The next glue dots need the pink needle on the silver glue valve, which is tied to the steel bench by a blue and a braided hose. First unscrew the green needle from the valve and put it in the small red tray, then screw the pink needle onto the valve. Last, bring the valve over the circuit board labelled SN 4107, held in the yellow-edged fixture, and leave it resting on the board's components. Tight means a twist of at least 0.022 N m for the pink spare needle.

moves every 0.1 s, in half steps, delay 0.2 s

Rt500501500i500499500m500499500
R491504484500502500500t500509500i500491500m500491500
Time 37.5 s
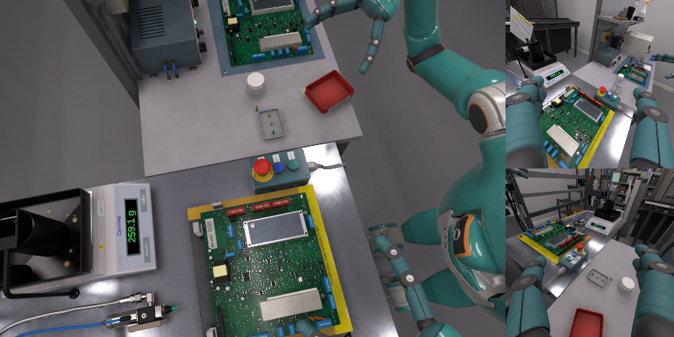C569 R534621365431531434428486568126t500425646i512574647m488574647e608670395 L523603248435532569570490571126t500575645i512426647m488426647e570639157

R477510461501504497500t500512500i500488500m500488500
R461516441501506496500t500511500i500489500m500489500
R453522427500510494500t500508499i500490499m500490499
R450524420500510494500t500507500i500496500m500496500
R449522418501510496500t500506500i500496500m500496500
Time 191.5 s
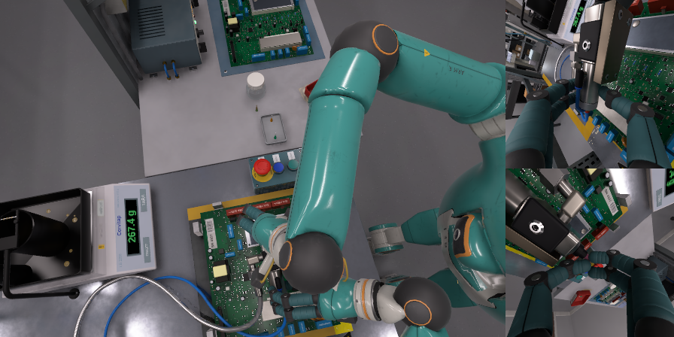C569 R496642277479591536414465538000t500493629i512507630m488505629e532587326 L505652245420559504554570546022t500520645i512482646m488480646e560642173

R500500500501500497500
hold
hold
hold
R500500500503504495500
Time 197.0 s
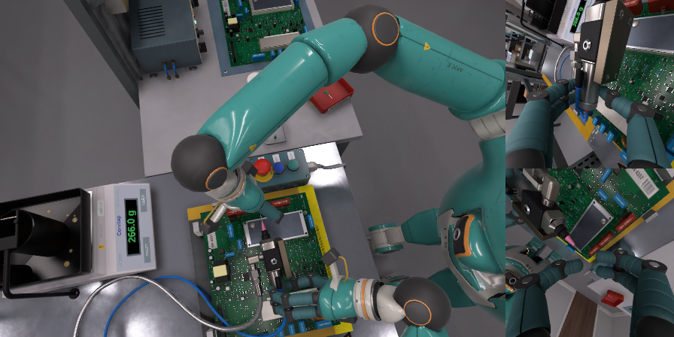C569 R494640285531595495424528559016t500483630i512516631m488516631e533586332 L505652245420559504554570546022t500520645i512482646m488480646e560642173

R503502501468516492500
R502502499468514492500
R502502499468514492500
R503502501468514492500e510522549
R504502501466514492500
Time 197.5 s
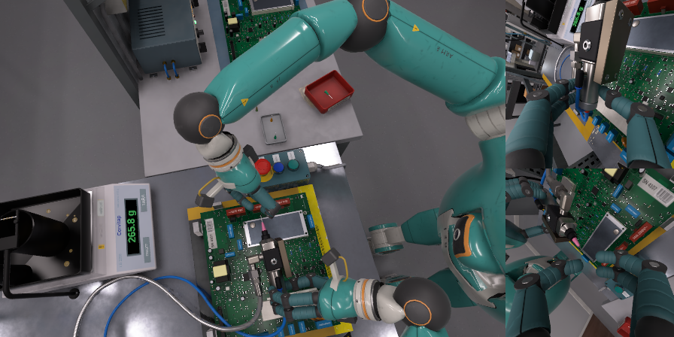C569 R494640284535587465434550556016t500483630i512516631m488516631e534591347 L505652245420559504554570546022t500520645i512482646m488480646e560642173

R504502499465514491500
R502504499467514490500
R502504499468514492500
R502504499466516492500e516524543
R504502501466514492500
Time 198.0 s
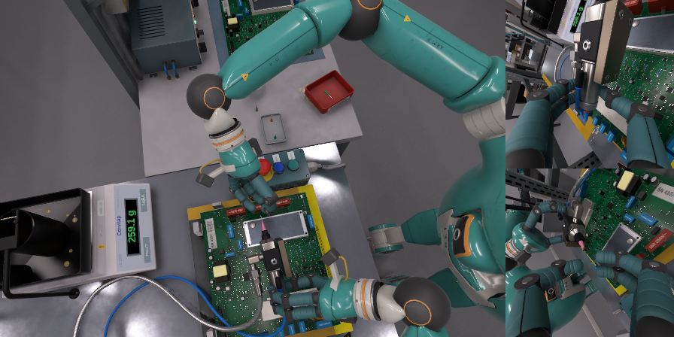C569 R495640284535568436445570545016t500483630i512516631m488516631e537598360 L505652245420559504554570546022t500520645i512482646m488480646e560642173

R504504501468514492500
R504504499468514492500
R502502499472512492500
R502502499479508494500
R502502499488506496500
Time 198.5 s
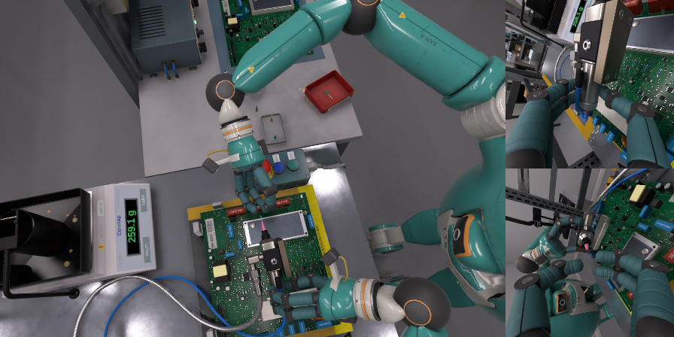C569 R495640283528542414456585527016t500483630i512516631m488516631e542606370 L505652245420559504554570546022t500520645i512482646m488480646e560642173

hold
R502500499498500501500
R501500497498500501500
hold
hold
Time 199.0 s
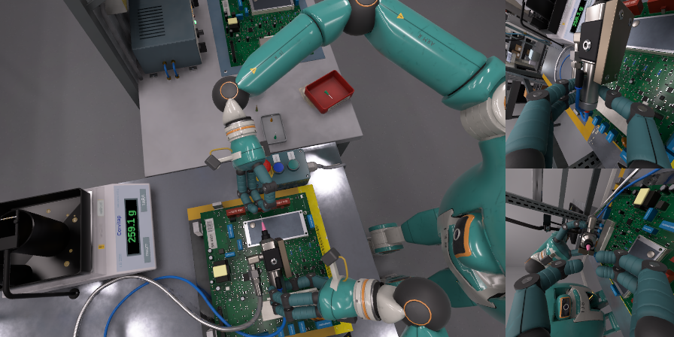C569 R495640283525532409459589520016t500483630i512516631m488516631e543609373 L505652245420559504554570546022t500520645i512482646m488480646e560642173

R501500491
R502500480
R504502475
R507504477
R506506479
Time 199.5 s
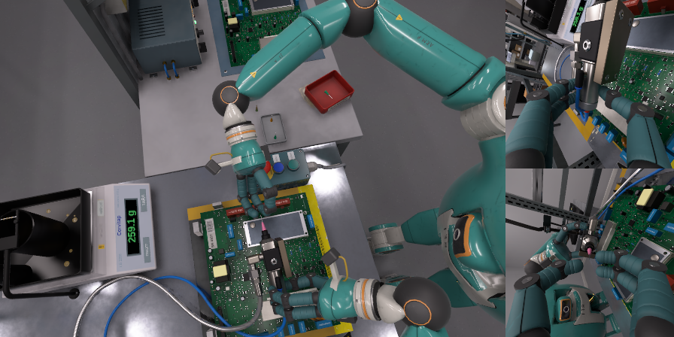C569 R495641280525532409459589520016t500483630i512516631m488516631e542610372 L505652245420559504554570546022t500520645i512482646m488480646e560642173

R505506484
R505504490
Re499494498
R499500498
hold
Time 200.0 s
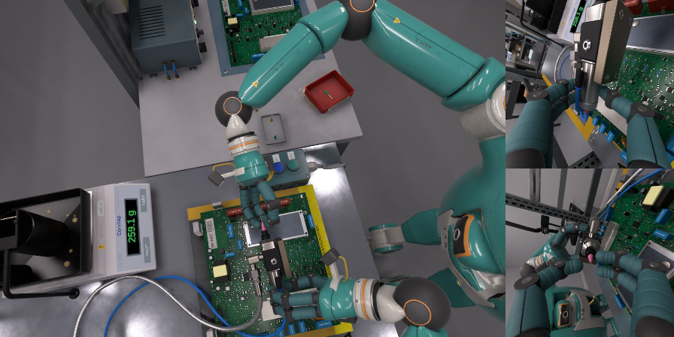C569 R496642276525532409459589520016t500483630i512516631m488516631e541610371 L505652245420559504554570546022t500520645i512482646m488480646e560642173

hold
hold
R503502501496504501500t500506500i500495500m500496500
R503504501496508501500m500495500
R503502501t500506500i500495500m500495500
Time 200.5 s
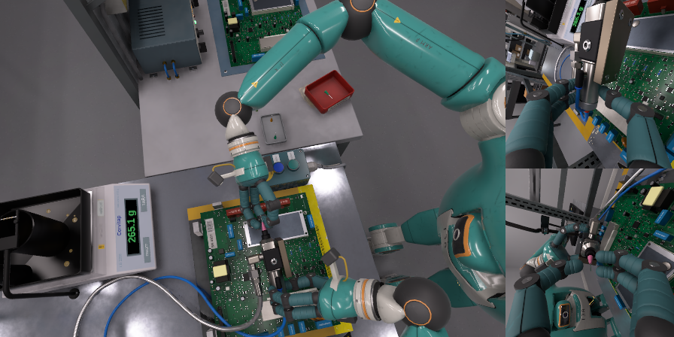C569 R496642275525531408459589520015t500483630i512516631m488516631e541610370 L505652245420559504554570546022t500520645i512482646m488480646e560643173

Rt500504500i500494500m500495500
Rt500503500i500495500m500495500
Rt500503500i500494500m500495500
Rt500499500i500498500m500498500
Rt500502497i500497497m500498498
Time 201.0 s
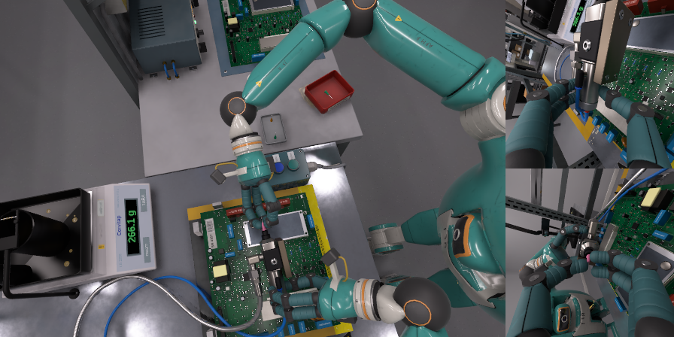C569 R496642275522530407459589520001t500490630i512508631m488508631e542610372 L505652245420559504554570546022t500520645i512482646m488480646e560643173

Rt500506495i500495496m500497497
Rt500509494i500493495m500495496
Rt500508495
Rt500508495i500491495m500496499
Rt500508495i500490495
